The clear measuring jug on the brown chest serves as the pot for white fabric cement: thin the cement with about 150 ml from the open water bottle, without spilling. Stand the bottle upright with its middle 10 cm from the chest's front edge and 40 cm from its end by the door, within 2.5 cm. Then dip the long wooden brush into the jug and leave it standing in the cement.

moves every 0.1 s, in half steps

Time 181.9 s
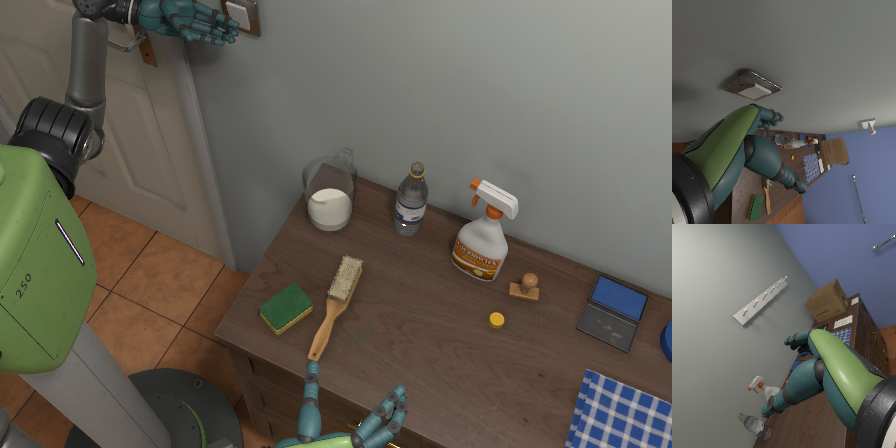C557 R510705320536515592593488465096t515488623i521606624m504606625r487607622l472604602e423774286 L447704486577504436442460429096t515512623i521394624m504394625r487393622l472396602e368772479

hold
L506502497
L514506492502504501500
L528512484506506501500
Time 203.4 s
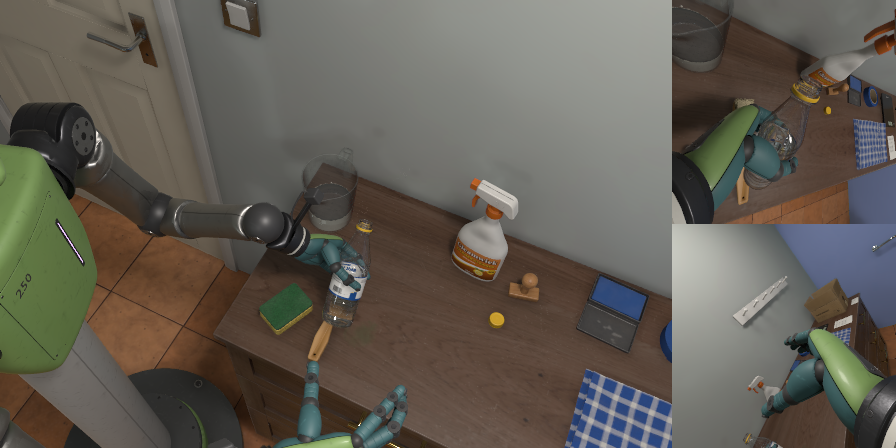C557 R510705320536515592593488465096t515488623i521606624m504606625r487607622l472604602e423774286 L517778394566537435463440429038t516480623i520429624m504425625r487420622l471421609e412790441

L552504433525516485500e552488482
L548502437526516483500e547486483
L547502439526518483500
L545502443528518484500
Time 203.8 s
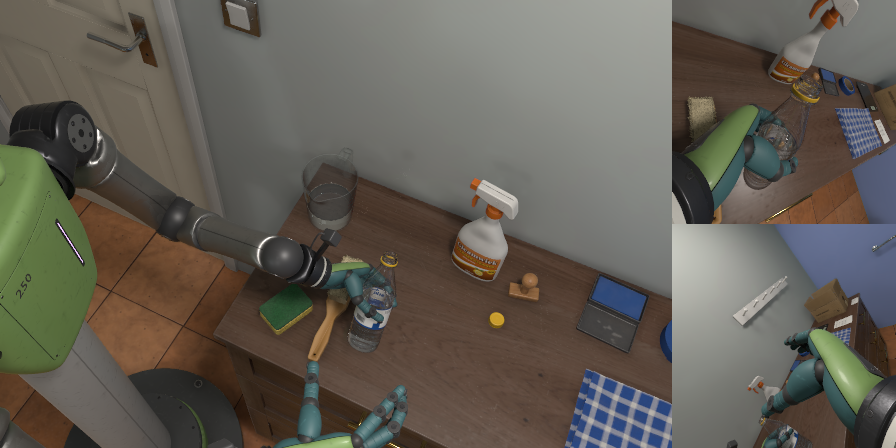C557 R510705320536515592593488465096t515488623i521606624m504606625r487607622l472604602e423774286 L528779380563541434448461425038t516480623i520429624m504425625r487420622l471421609e423787437

L545502443528518484500
L545502443526518483500e545480487
L544502444526518483500e556470503
L543504446528518484500e557466501
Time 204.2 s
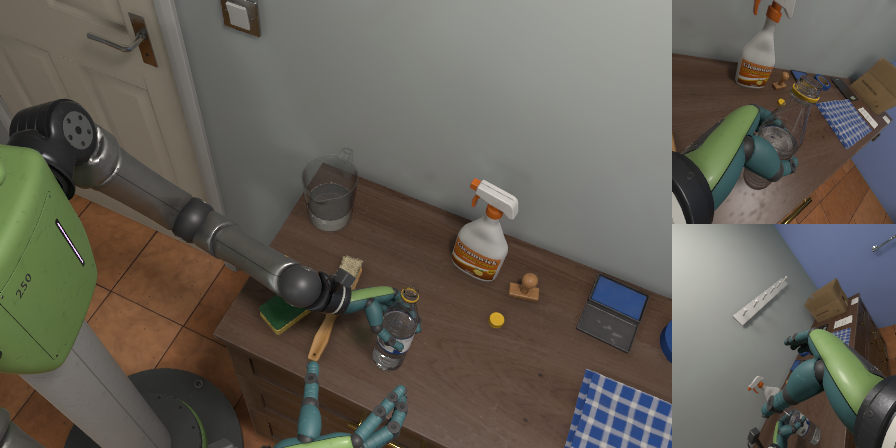C557 R510705320536515592593488465096t515488623i521606624m504606625r487607622l472604602e423774286 L538780367560547435434484427038t516480623i520429624m504425625r487420622l471422609e433782434

L539506453525516485500e544474491
L532508461519514488500
L520514473514510492500
L512518484507504495500
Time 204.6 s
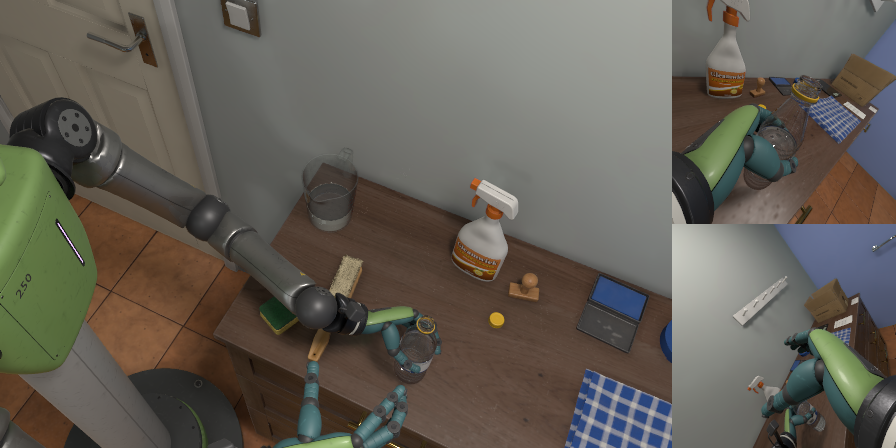C557 R510705320536515592593488465096t515488623i521606624m504606625r487607622l472604602e423774286 L545783358558551436426501433038t516480623i520429624m504425625r487420622l471422609e440778432

L504520493504502498500
L501518498
L502512501
L500506500
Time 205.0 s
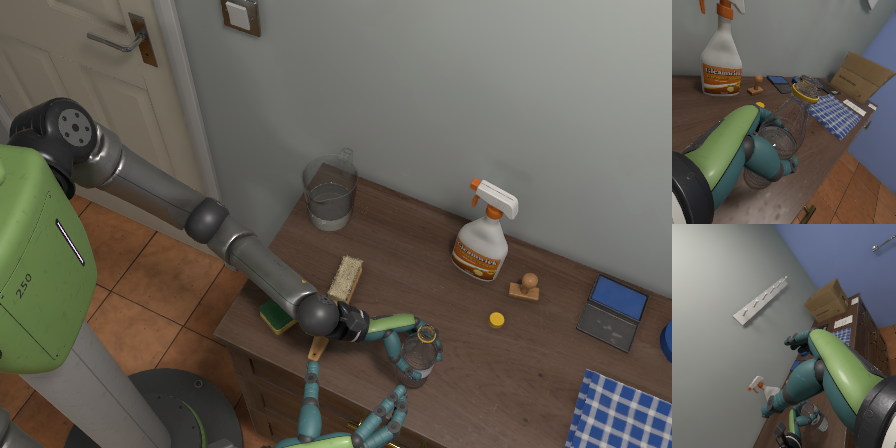C557 R510705320536515592593488465096t515488623i521606624m504606625r487607622l472604602e423774286 L546787357558551437425503434038t516480623i520429624m504425625r487420622l471422609e440778430

L499504502
hold
hold
hold
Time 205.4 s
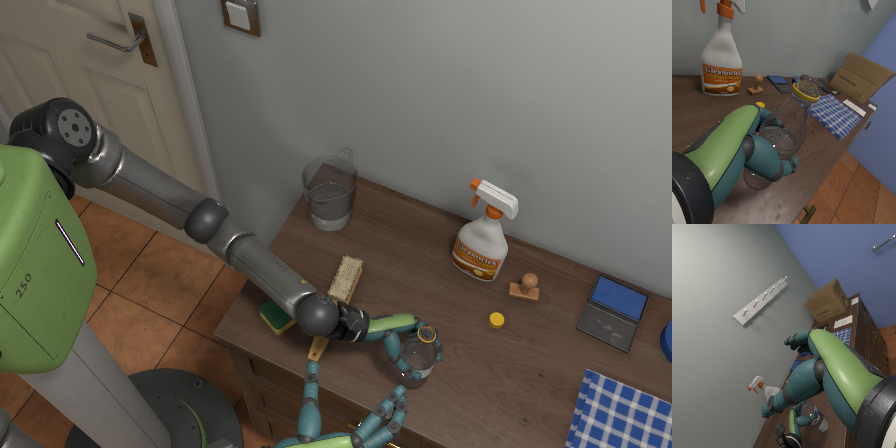C557 R510705320536514592593488465096t515488623i521606624m504606625r487607622l472604602e423774286 L545787357558551437425504434038t517480624i520429624m504425625r487420622l471422609e439779431

Rm500499500
Ri498500500m500485500r500492501l500499501
Ri496500500m500453485r500462496l502480507
Ri495500500m501444465r502437471l505448498
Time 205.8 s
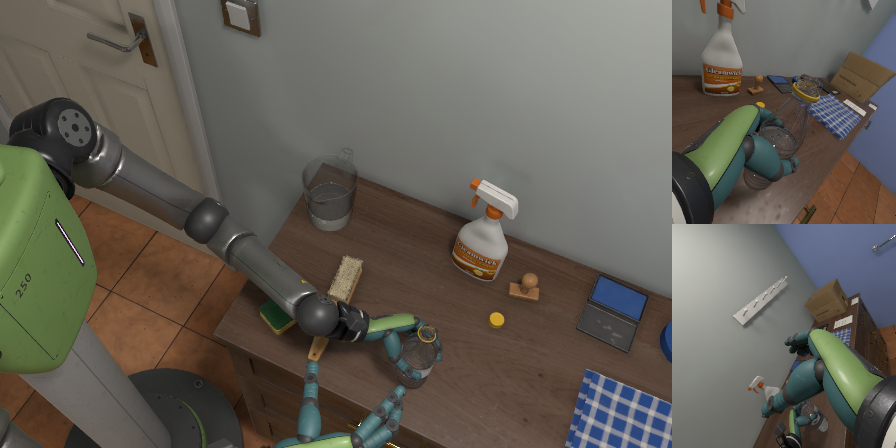C557 R510705320536514592593488465093t515488623i519606624m504587624r487594623l472600605e423774286 L545787357558551437425503434038t517480624i520429624m504425625r487420622l471422609e439779431

Rm502457453r502445450l507437471
Ri498500500m502481463r502472451l505457452
Rr501495472l502486460 Lt499476494i500513498r501503500
Rl500500481
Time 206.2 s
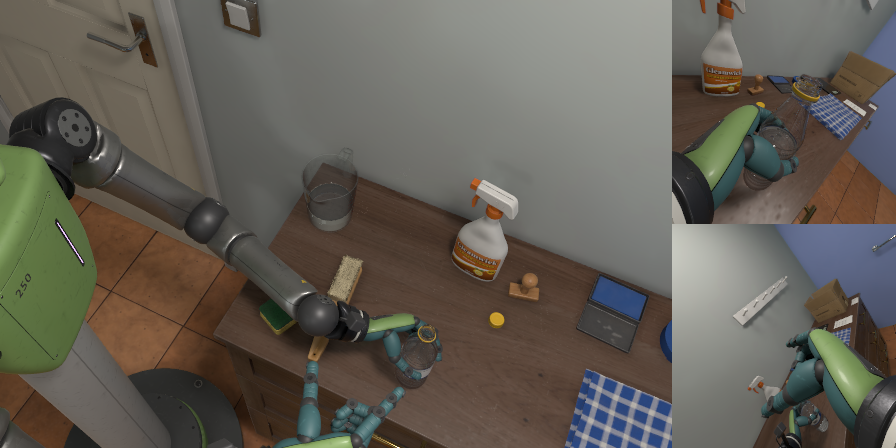C557 R510705320536514592593488465071t515488623i516605624m506544576r490540570l478538565e423774286 L545787357558551437425503434038t517480624i520429624m504425625r487420622l471422609e439779431

Rr500501497
Rt500505501i499495501r500500498l501500498 Lt499488498i500506499m500504499r500502500l501501500
Rt500511501i499489501 L501502498t501500500i500500499m500500501r499500500l499500500
Rt500512501i500488501 Lt500501500i500499500m500499500r500499500l500499500
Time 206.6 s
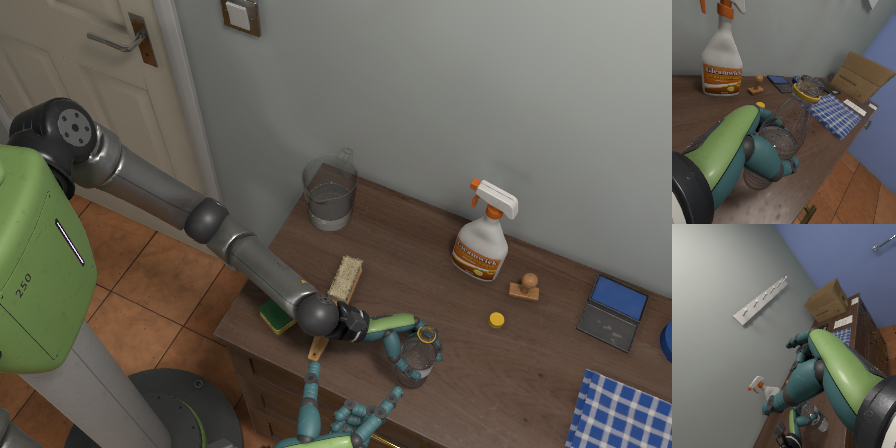C557 R510705320536514592593488465064t515493624i515600625m506543575r490540566l479539560e423774286 L545787357558551437425503434039t517481624i521428624m504425625r487420622l471422609e439779430

Rt500513500i500487500 Lt500501500i500498500m500498500r500498500l500498500
Rt500512500i500487500 Lt499501500i500498500m500497499r500497500l501497500
Rt500513500i500487500 Lt500501500i500497500m500497500r500497500l500497500
Rt500506500i500495500 Lt499508500i500489500m500492500r500492500l501494500
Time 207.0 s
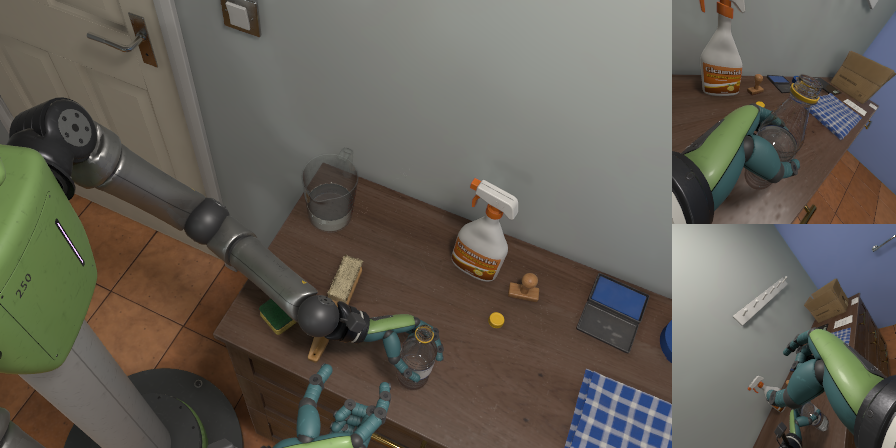C557 R510705320536514592593488465040t515508624i515583625m506543575r490540566l479539560e423774286 L545787357558551437425503434045t517484624i521426624m504422625r487417622l471419609e439779430

Rt501518499i502484499m500500498r500500498l500500498 Lt498515500i500482500m500487500r500487500l501488499
Rt500503500i500497500m500501500r500500499l500501500 Lt498519500i500481501m500483500r500485500l501485497
Rt500503500r501500500l500500501 Lt499518500i500482501m500482500r500486500l500486495
Rm500500501r500500501l500500501 Lm500488500r500491500
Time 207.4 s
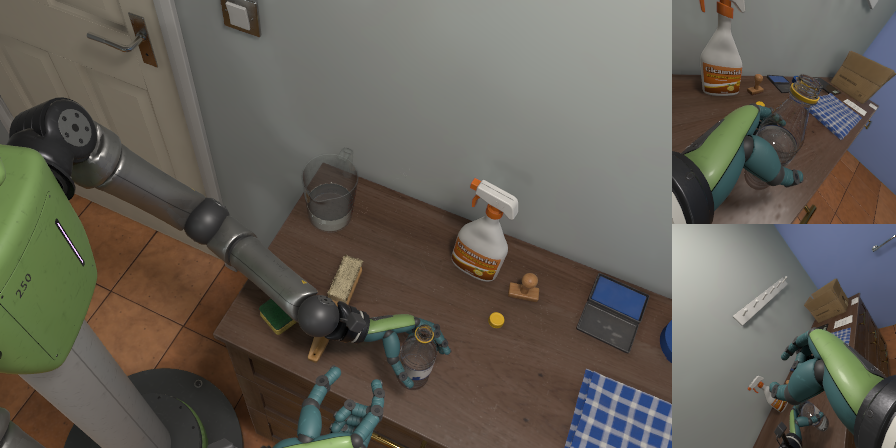C557 R510705320536514592593488465028t515517624i516576625m506544574r490540565l479539559e423774286 L545787357558551437425503434084t515503624i521403626m504404625r487401622l472403606e439779430

hold
Lr500500499
Ll500498499
Lr500501500
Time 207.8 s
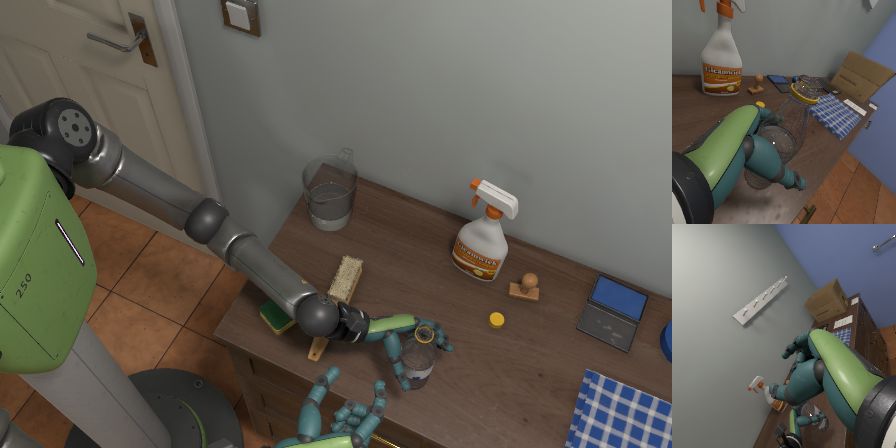C557 R510705320536514592593488465029t515517624i515578625m506543575r490540566l478539560e423774286 L545787357558551437425503434095t515509624i521398626m504398625r487398621l472400605e439779430

L500498500
hold
hold
L499498502
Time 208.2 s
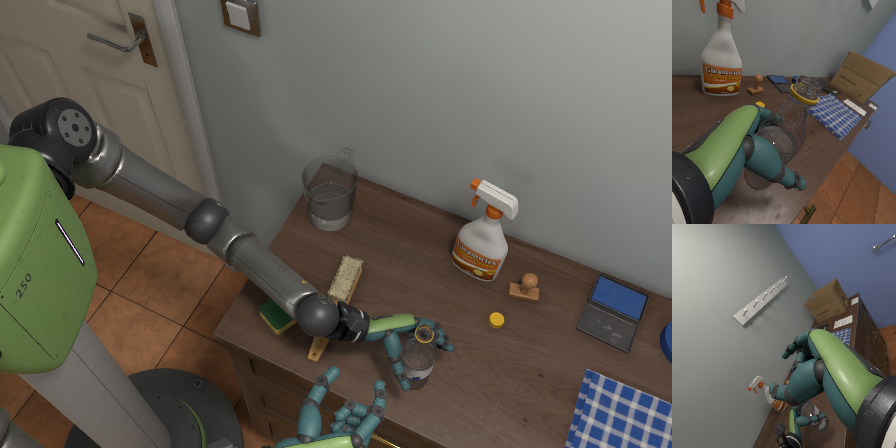C557 R510705320536514592593488465029t515517624i515578625m506543575r490540566l478539560e423774286 L545787357558551437425503434095t515509624i521398626m504398625r487398622l472399604e439779430

L499494502
L498490503
L494486506
R499504502 L489480512
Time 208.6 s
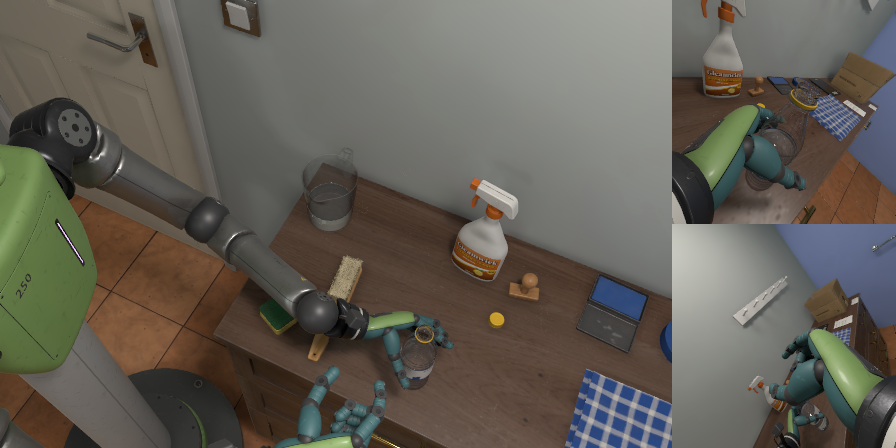C557 R510705320536514592593488465029t515517624i515578625m506543575r490540566l478539560e423774286 L545785358558551437425503434095t515509624i521398626m504398625r487398622l472399604e439779431

R498512508497500501500 L482474520e496500528
R495526516494500503500 L473468531e492500537
R493540524490502506500 L464464539e486502545
R490554529489502507500 L456466544501498498500e477506547
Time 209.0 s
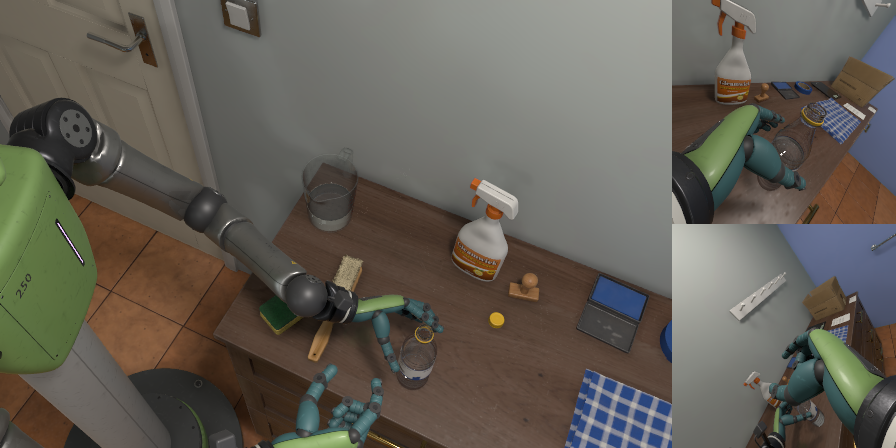C557 R509711323536519591593488465029t515517624i515578625m506543575r490540566l478539560e420776286 L539778364558551437425503434095t515509624i521398626m504398625r487398622l472399604e437779439

R488568537485502510500 L449472552505494496500e469508549
R487578546482502511500 L443482559508490493500
R486582548481502510500 L435492564511486488500
R486584548481502510500 L428502569516482484500
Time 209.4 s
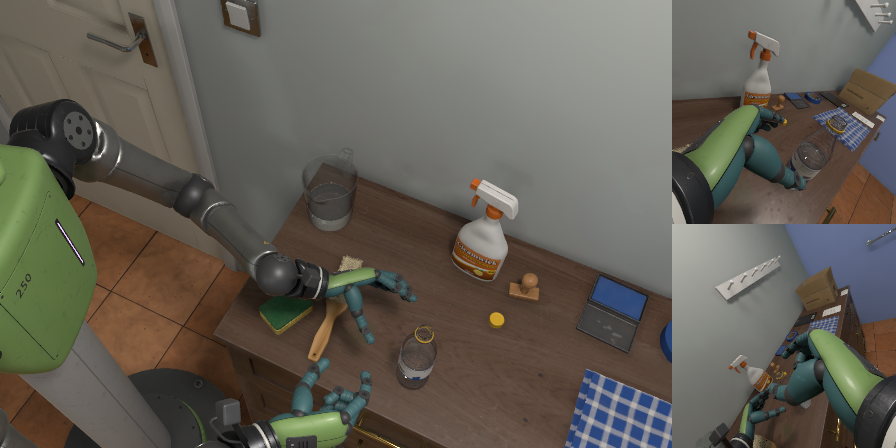C557 R506727331536533587593491465029t515517624i515578625m506543575r490540566l478539560e413781289 L527774377565551444430511429095t515509624i521398626m504398625r487398622l472399604e428782449

R486586548481502512500e464514486 L423510573520478482500e426516547
R485586549481502512500e466510483 L422514575521476480500e426510547
R485586547480500511500 L420514574521476480500e424508544
R485586549480500511500 L420512574519476479500e422502543
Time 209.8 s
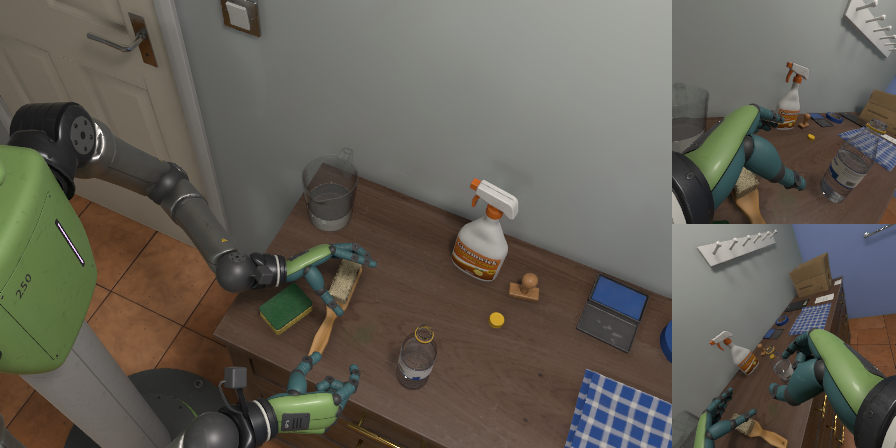C557 R503746342533548581594493465029t515517624i515578625m506543575r490540566l478539560e405784288 L510776394580548464446531422095t515509624i521398626m504398625r487398622l472399604e412784459

R485586549480502511500 L419510573519476479500e426496545
R488584549481502510500e480510511 L418506573518478480500e427490546
R487584550482502511500e487504499 L417500572518480480500e432484546
R486586548481502512500e487508511 L416496569518480480500e436478546
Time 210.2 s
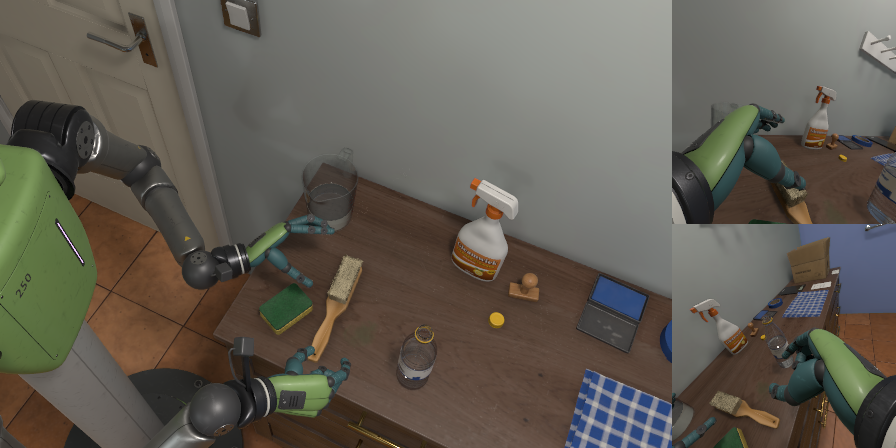C557 R500766352530561573594496465029t515517624i515578625m506543575r490540566l478539560e401787291 L493776411591539484465549420095t515509624i521398626m504398625r487398622l472399604e396782469

R485586549480502511500e494506510 L416494569516480479500e439472546
R486582548481502510500e500500504 L416492569516480479500e442468545
R487580546482502511500e508496498 L416492569518480480500
R489572542483502509500e513496501 L422494566515482481500
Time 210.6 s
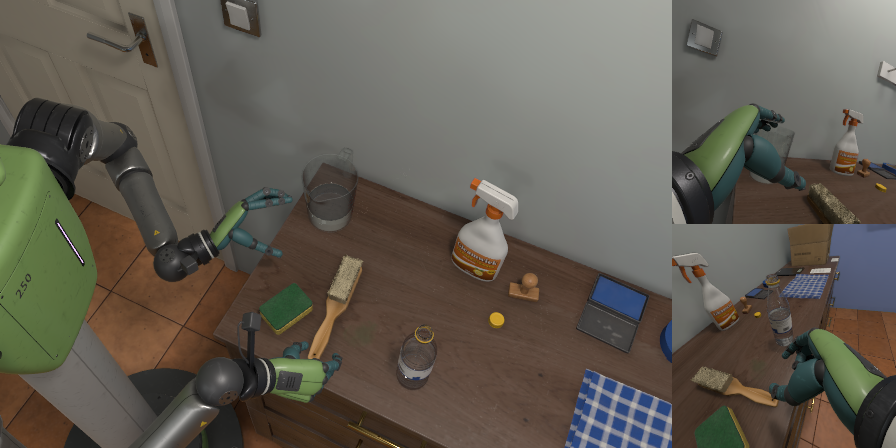C557 R496785362525573563593499464029t515517624i515578625m506543575r490540566l478539560e400788293 L475774426596527502484562423095t515509624i521398626m504398625r487398622l472399604e384775480

R492560534486502508500e513498505 L432494558514484483500
R492546526489502507500e512496503 L446496545512488486500e462474522
R494532518493500505500e514494496 L463498532508492491500e458486505
R497518510496500502500e510494494 L480500519503494495500e465496496
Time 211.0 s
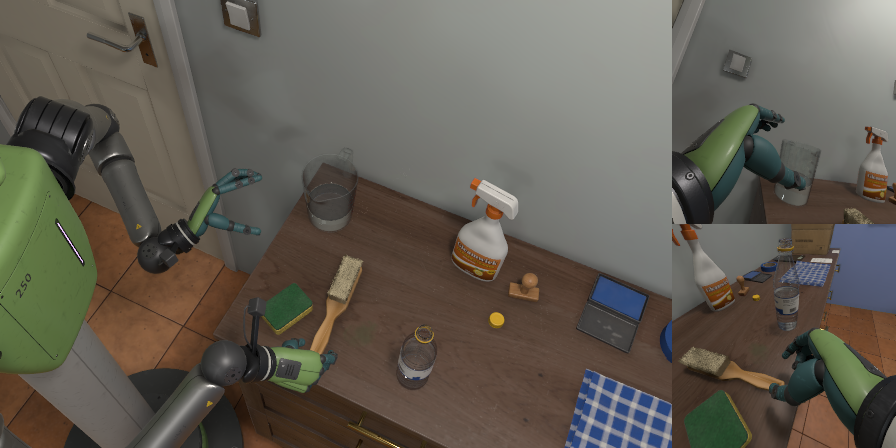C557 R494795368523580556593500463029t515517624i515578625m506543575r490540566l478539560e403787293 L463772437598517513497569428095t515509624i521398626m504398625r487398622l472399604e375769485

Le482502494
hold
hold
R500508504
